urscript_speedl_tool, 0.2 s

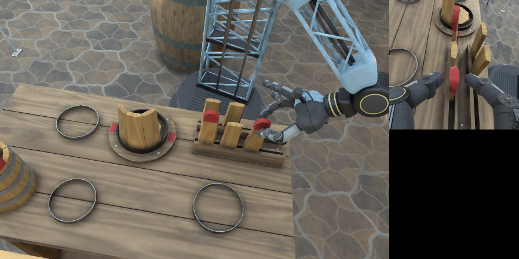R 252 661 507, -69 70 18, 16 -10 98, 34, tips 0 -30 176, 30 124 157, 0 27 178, -30 122 160. Base. Camera 1630, 6 81 58, 100 -7 0

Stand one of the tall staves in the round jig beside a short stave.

speedl(in_tool([0.000, 0.000, 0.000, 0.00, 0.00, 0.00]), a=5)
rq_move(211)
set_thumb([0.000, 0.021, 0.000])
set_index([0.000, 0.000, 0.000])
set_middle([0.000, -0.020, 0.000])
set_ring([0.000, 0.000, 0.000])
set_base([0.000, 0.000, 0.00])
